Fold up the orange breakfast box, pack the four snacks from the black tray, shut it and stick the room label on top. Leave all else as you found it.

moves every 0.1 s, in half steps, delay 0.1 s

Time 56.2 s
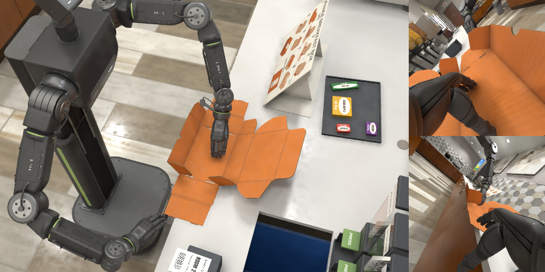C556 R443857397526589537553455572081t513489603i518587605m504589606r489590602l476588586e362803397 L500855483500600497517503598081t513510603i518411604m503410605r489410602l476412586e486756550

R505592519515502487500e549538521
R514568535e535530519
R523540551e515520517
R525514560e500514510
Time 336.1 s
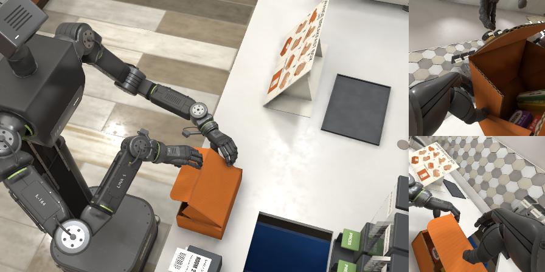C556 R479803433528596504595472512051t513507604i518571605m504571605r490572602l477573592e407779363 L507832449529567431451572549038t514481603i518428605m503432605r489438602l477436592e421812527

R503546494504500470500
R497540493505500460500
R495538495506500456500
R497540495506500456500
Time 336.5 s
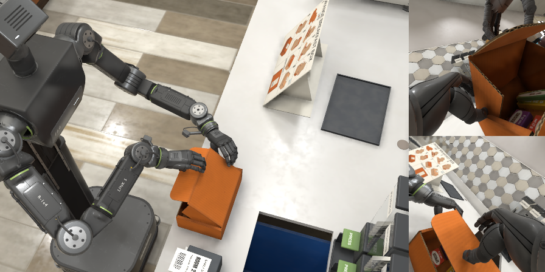C556 R481811432542590505590457511051t513507604i518571605m504571605r490572602l477573592e400787363 L507832449529567431451572549038t514481603i518428605m503432605r489438602l477436592e421812527

R503544494505500464500e452546505
R512546492
R522544490501498492500 Lm500501500
R535538488499500506500
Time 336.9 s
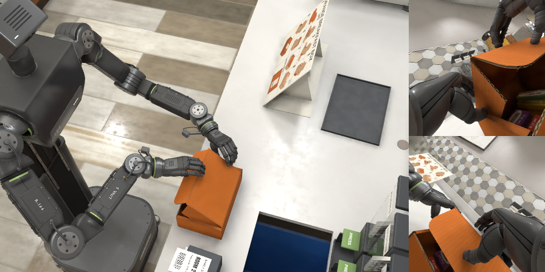C556 R482817431558581507581442510052t513507604i518571605m504571605r490572602l477573592e394793364 L507832449529567431451572549036t514480603i518431605m503434605r489438602l477436592e421812527

R537530489497500514500t500501501
R528518491 Lt499505501i500503500m500502500r500502500l500502500
hold
Rt498502500
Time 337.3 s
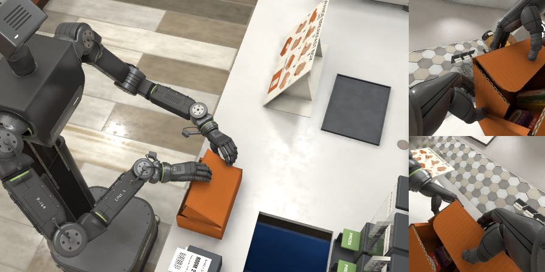C556 R487822430553585506584447511052t514507605i518571605m504571605r490572602l477573592e398791365 L507833450529567431451572549034t514480603i518432605m503435605r489439602l477437592e421812527

R502502498
hold
R500502498500500500500
R500512500499500508500
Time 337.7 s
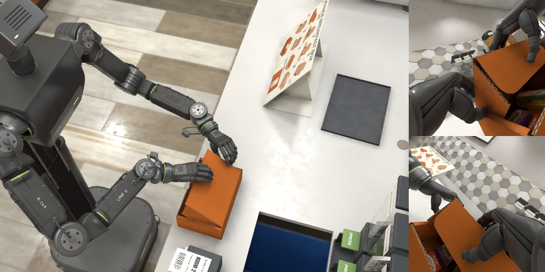C556 R487822430553585506584447511052t514507605i518571605m504571605r490572602l477573592e398791365 L507833450529567431451572549034t514480603i518432605m503435605r489440602l477438592e421812527

R498524502499500518500t498502500
R495534505497498526500t497502500
R489540506497498528500 Lt499505501i500503500m500502500l500501500
R487534506496500522500 Lt498508501i500499500m500496500r500492500l500490500
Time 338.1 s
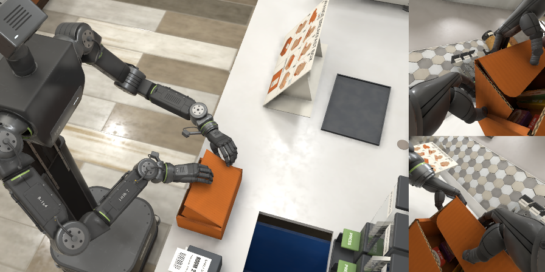C556 R487826431544590506589456511053t513506605i518573605m504571605r490572602l477573592e400790366 L507833450529567431451572549032t514480603i518434605m503436605r489440602l477438592e421812527

Ri500497501e510492502 Lt498514501i500496500m500494500r500490500
R496510501499500506500i500496501 Lt498518501i500494500m500493500r500490500l500491500
Rt498505499m500498500 Lt498520501i500496500
Rt498506499 Lt498522500
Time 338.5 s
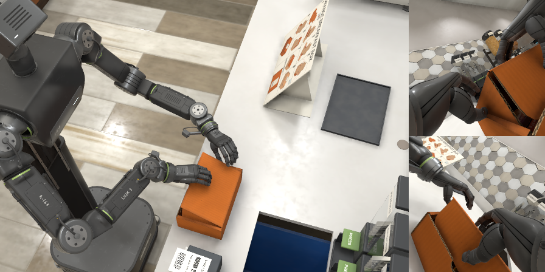C556 R485829431538592505592462512056t512504605i518574605m504573605r490572602l477573592e401789366 L507832449529567431451572549038t514481604i518430605m503430605r489430602l477427592e421812527

R500504498t498507499i500495500 Lt498523500
Lt498525499
R496506497t498508500i500494500m499497500 Lt498526499
R486510497499500504500 Lt498528498
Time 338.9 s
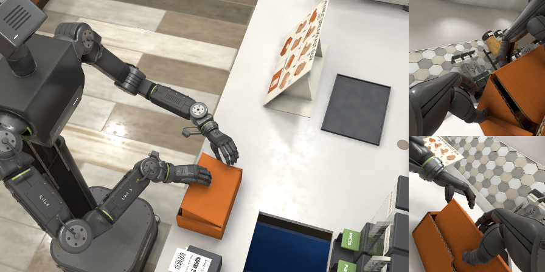C556 R485829431538592505592462512055t513505604i518573605m503572605r490572602l477573592e401789366 L507832449529567431451572549042t513483604i518429605m503429605r489429602l477427592e421812527

R474514499499500506500t498509500 Lt498529497
R464518499499498508500i500493500 Lt497531497
R462524499 Lt497532496
R467530502t500501500i500494500m501497499 Lt496532495
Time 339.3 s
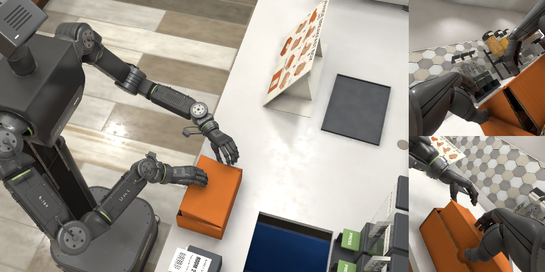C556 R480832431535593505593465512045t511513604i518570605m503571605r490572602l477573592e399790365 L507831449529567431451572549043t514485605i518429605m503429605r489429602l477427592e421812528

R477536504t501496500m501499499 Lt497531495
R483542505500500502500t502495500 Lt497529495
R487538506t501495500i500497500m500501500 Lt498527496
R491528504i500498500 Lt498524497
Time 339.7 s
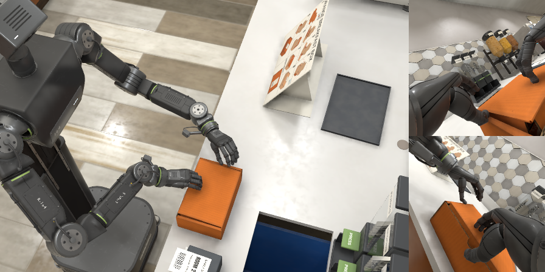C556 R477837431534594505593465513047t512510604i518569605m503569604r490572602l477573592e396792365 L507831449529567431451572549044t513485604i518429605m503429605r489429602l477427592e421812528

Ri500499500m500501501 Lt499522498
Rm500501501 Lt499520498
Ri500499500 Lt499519498
Ri500500501
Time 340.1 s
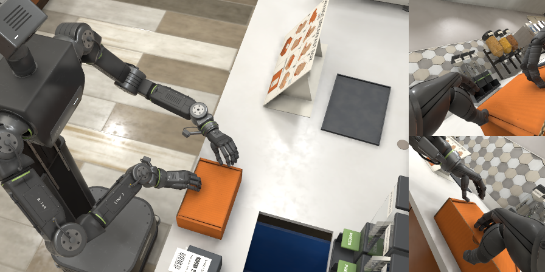C556 R476839432535594505593465512050t512507604i518569605m503571605r490572602l477573592e395794366 L507832449529567431451572549043t514484603i518429605m503429605r489429602l477427592e421812527

Ri500501500
hold
R500502500
R500486500i500501500 L499492506e503496515
R498462500i500501500m501500501e512480488 L500468512
R488434498i500501500e513468476 L495440528
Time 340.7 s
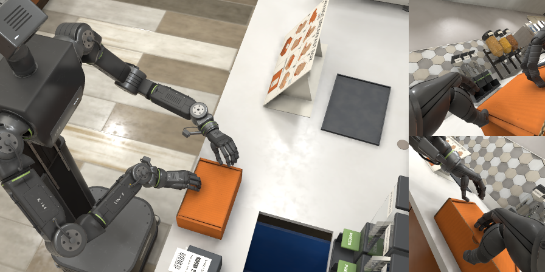C556 R476837431534594505593465513051t512507604i518570606m503571606r490572602l477573592e395793365 L507831450529567432451572549050t514492602i518429605m503429605r489429602l477427592e422811530

R472414495i500501500 L484416542
R455404490m500500499 L474402554t500498502
R447402488 L467400559t500492503
R455422490 L473422546t500491502
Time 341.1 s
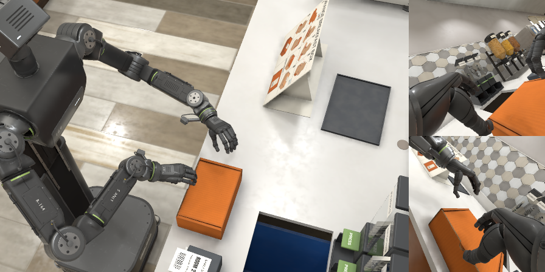C556 R472825431534594505593465512051t512507604i518571606m504571605r490572602l477573592e396789361 L505819456529567432451572549059t513501603i518429605m503429605r489429602l477427592e423807540

R473454493 L483454525t500494501
hold
L498494502
hold
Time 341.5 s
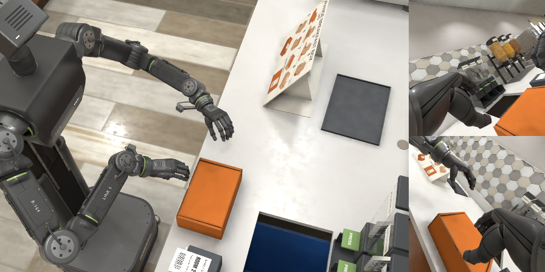C556 R468817429534594505593466513051t512507604i518571606m504571605r490572602l477573592e394786357 L503811461529567431451572549052t513493605i518429605m503429605r489429602l477427592e423802550

hold
R486504469498506487500t501505500i500497499m499496500r500496500l500496500
R475510436499512475500t501506500i500495499m499495500r500495500l500495500e433506465
R468516411498516465500t500506500i500495500m500495500r500495500e407506456
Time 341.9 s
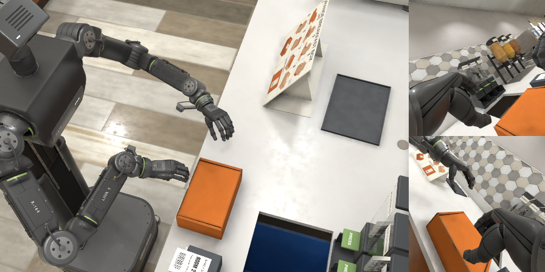C556 R467817427537593504592463511047t512510604i518569605m503570605r490570602l477571592e393786357 L503811461529567431451572549052t513493605i518429605m503429605r489429602l477427592e422802550

R464518402497518461500t500505500i500495500m500495500r500495500l500496500e398504458
R464518402498518459500m500495500r500495500l500496500e397504464
R464520402498520459500t500507500i500497500m500498500e402500471
R465520404498518459500t500500501i500499500m500499500
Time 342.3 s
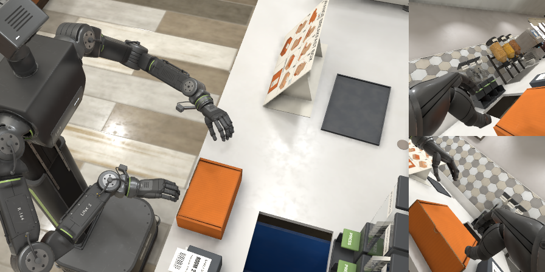C556 R462820411556583498583444503035t513515604i518563605m503563605r490564602l477565592e377787350 L503811461529567431451572549052t513493605i518429605m503429605r489429602l477427592e422802550

R466520402496518458500t500506499i500496500m500498500
R463520404496518458500t500499500i500500501m500499500
R464520402498520459500
R465520404498520459500i500501500
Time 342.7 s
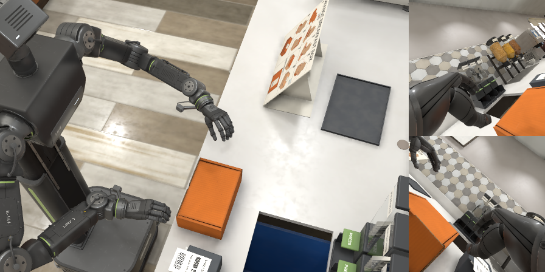C556 R457823393575566489565425495032t513518604i518562606m503562605r490563602l477565592e360786346 L503811461529567431451572549052t513493605i518429605m503429605r489429602l477427592e422802549

R466520402498518459500t500498500e466496498
R467520404498518459500e478500500
R468520409497518461500e481508505
R477514437497512471500e486512508
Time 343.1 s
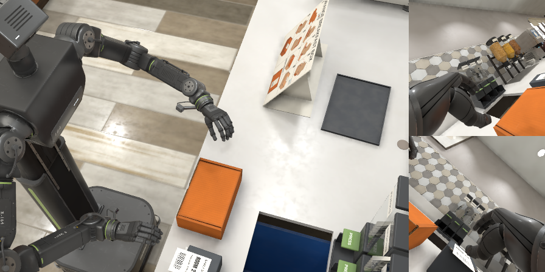C556 R452826376586547480546412490033t512516604i518562605m503562605r490563602l477565592e355785346 L503811461529567431451572549052t513493605i518429605m503429605r489429602l477427592e422802549

R486506465
hold
hold
R498500502500502500500
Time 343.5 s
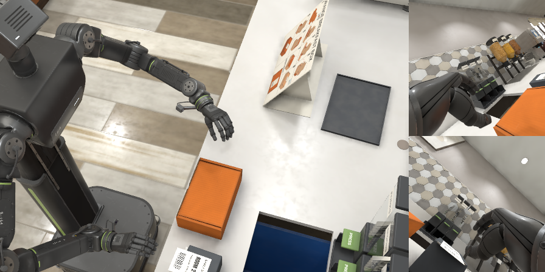C556 R450826372589541477539409490033t512516604i518562605m503562605r490563602l477565592e354786347 L503811461529567431451572549052t513493605i518429605m503429605r489429602l477427592e423802549

hold
hold
R511526496
R526552493
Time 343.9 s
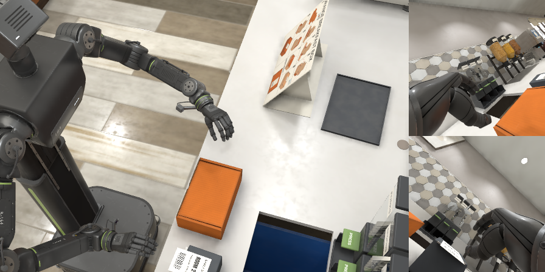C556 R451827372588541477539409490033t512516604i518562605m503562605r490563602l477565592e354787347 L503811461529567431451572549052t513493605i518429605m503429605r489429602l477427592e423802549

R539568489
R545566488
R549548487
R552528485
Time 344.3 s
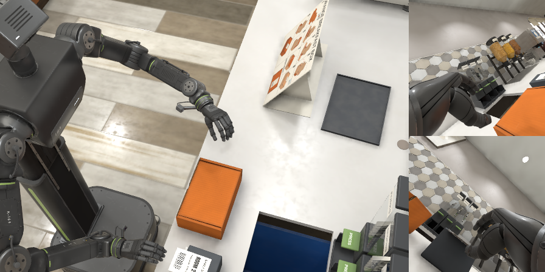C556 R458838370589540477539408490033t512516604i518562605m503562605r490563602l477565592e360794352 L503811461529567431451572549052t513493605i518429605m503429605r489429602l477427592e423802549

R550512485
R545502486
R532500490
hold
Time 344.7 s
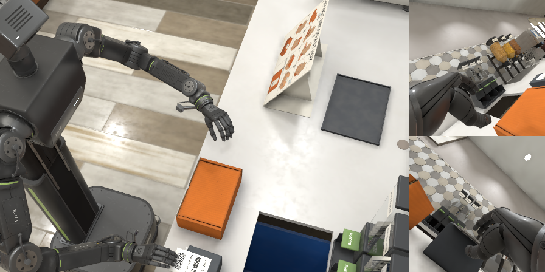C556 R466840367588540477539409490033t512516604i518562605m503562605r490563602l477565592e366796355 L503811461529567431451572549052t513493605i518429605m503429605r489429602l477427592e422802550

hold
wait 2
Rt500505500i500495500m500495500r500494500l500496500
hold
Ri500495500m500495500r500494500l500496500
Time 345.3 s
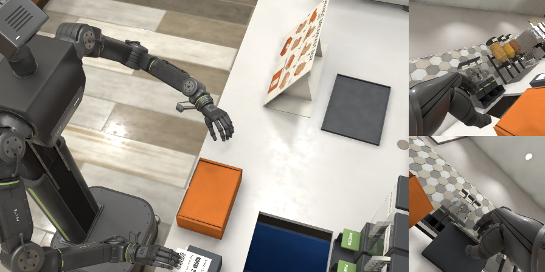C556 R467840367588541477539409490029t513518604i518560605m503560605r490559602l477563592e366796355 L503811461529567431451572549052t513493605i518429605m503429605r489429602l477427592e422802550

Rt500504500i500495500m500495500r500494500l500496500
Ri500495500m500495500r500494500l500495500
Rt500504500i500495500m500495500r500494500l500495500
Rt500504500i500495500m500495500r500494500l500495500
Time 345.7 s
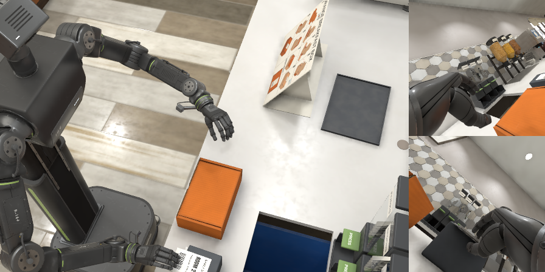C556 R467840367588541477539409490019t513522604i517554605m503554605r490553603l477558592e366796355 L503811461529567431451572549052t513493605i518429605m503429605r489429602l477427592e422802550

Rt500504500i500495500m500495500r500494500l500495500
Rt500504500i500495500m500495500r500494500l500495500
Rt500504500i500495500m500495500r500495499l500495500
Rt500504500i500494500m500495500r500499499l500495500
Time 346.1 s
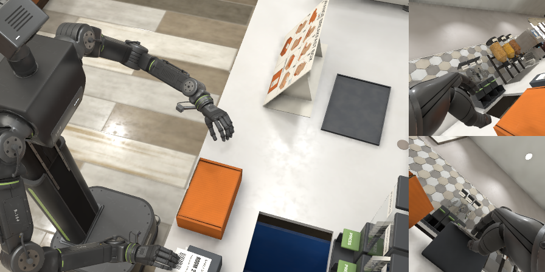C556 R467839367588541477539409490008t513528604i518548606m503547605r489546603l477551592e366796355 L503811461529567431451572549052t513493605i518429605m503429605r489429602l477427592e422802550

Rt500504500i500497500m500500499l500495500
Rt500504500i500500499m500501499l500495500 L498498500
Rt500505500
Rt500505500
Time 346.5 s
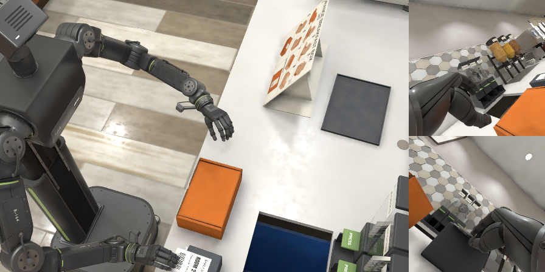C556 R467839367588541477539409490002t513532604i518546606m503547605r489545602l477545592e366796355 L503811461529567431451572549052t513493605i518429605m503429605r489429602l477427592e423802549

Rt500502499i500496499l500498500
Rt501510496i499492498m500497499r500499500
Rt502517492i499488496m501495498r500498499
Rt502519491i499488495m501495498r500497499
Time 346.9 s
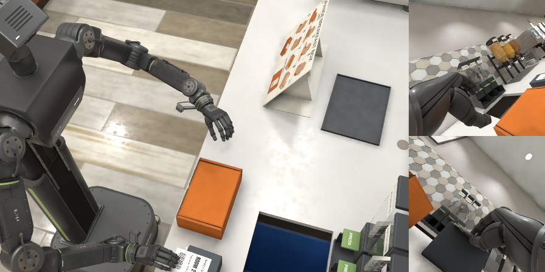C556 R467839367588541476539409490000t513534604i517546606m503547605r489545602l477543592e366796355 L503811461529567431451572549052t513493605i518429605m503429605r489429602l477427592e423802550

Ri499487495m500495498
R498496502t502517492r501497499
R500482500m500495498
R502466498
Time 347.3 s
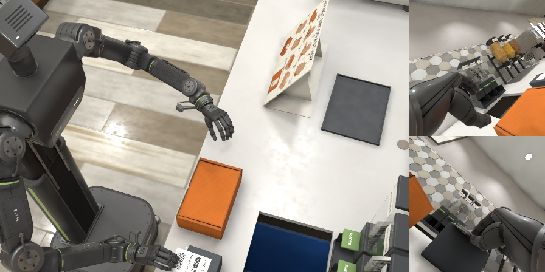C556 R467839367588540476539409490000t513536603i517545606m503546605r489545602l477542592e366796355 L503811461529567431451572549052t513493605i518429605m503429605r489429602l477427592e423802550

R507452497
R509444498l500498499
R513438494
R517434495
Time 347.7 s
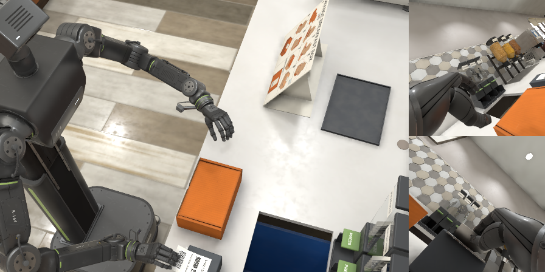C556 R468832366588541476540409489000t513537603i516545606m503545605r490542601l477541591e365792351 L503811461529567431451572549052t513493605i518429605m503429605r489429602l477427592e423802550

R517426495e502466476
R513418496t502514494i500487494
R502412498
R494410501
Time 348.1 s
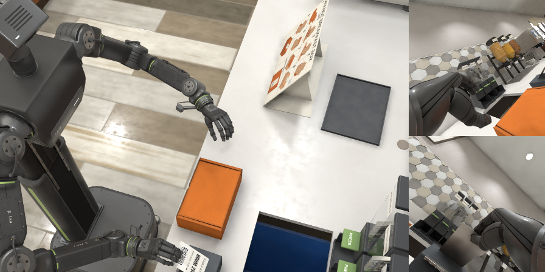C556 R471820366588541476540409489000t513537603i516545606m503545605r490542601l477540591e364787347 L503811461529567431451572549052t513493605i518429605m503429605r489429602l477427592e422802549

R491434504
R493462503
hold
hold
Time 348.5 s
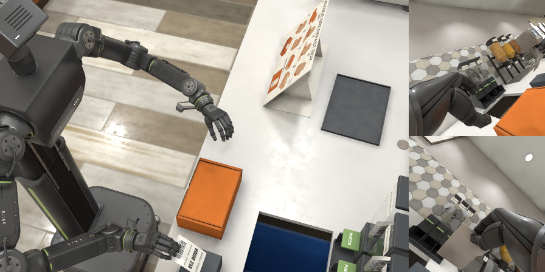C556 R470810366588541476540409490000t512537603i516545605m503545605r490542601l477540591e362783345 L503811461529567431451572549052t513493605i518429605m503429605r489429602l477427592e422802549

hold
R498498502
R506498523 L499500496506504501500t500495500i500505500m500506500r500506500l500505500
R518500565 L498504487520512502500t500489500i500511500m500511500r500511500l500511500
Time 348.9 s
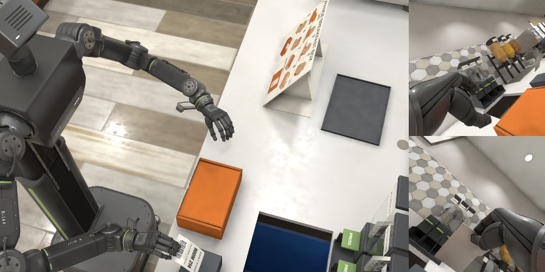C556 R470810366588541476539409490000t512537603i516545605m503545605r490542601l477540591e362783345 L503811461529567431451572549051t513493605i518429605m503429605r489429602l477427592e423802549

R531502604502500498500e551552540 L502510480532520504500t500489500i500512500m500512500r500512500l500511500
R541502626 L502512478538524505500t500489500i500512500m500511500r500511500l500510500
R544502632 L504514478540526505500t500491500i500506500m500505500r500506500l500504500
R542500634 L502512476540526503500t500497500i500504500m500504500r500504500l500504500
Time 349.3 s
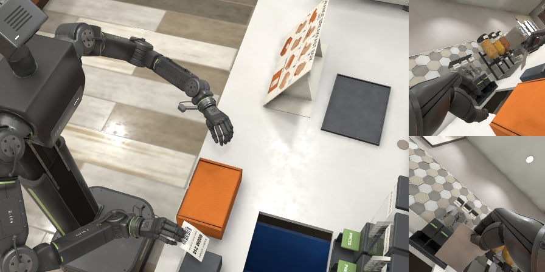C556 R476810382588540477539409489000t512537603i516545605m503545605r490542601l477540591e371793353 L503813457520578441456561566025t513480605i518443606m503443605r489443603l477441592e432796549

R540500634502500498500e572556581 L501512476540526503500m500501500
R540500634e573550589 L499512473542526504500t500493498i500505499m500503499
R540502634502502498500t502513494m500495497e574544595 L499514473542526504500t500498500i500500499m500501500
R542502632e571538601 L501514472542526504500i500499500
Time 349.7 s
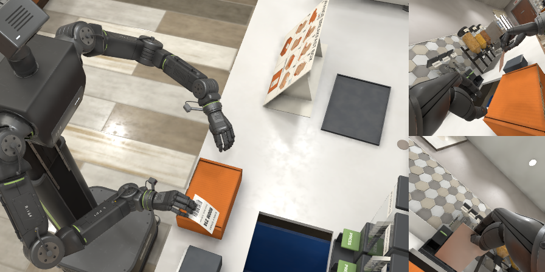C556 R483810404589540476538408488000t512537603i516545605m503545605r490542601l477540591e383802367 L503816454511590458466543584016t513475604i518448605m503446605r489445602l477443592e441792543

R534500610 L501514472540526503500
R519498571 L501512472540526503500
L499512471542526504500
L498512469542524504500
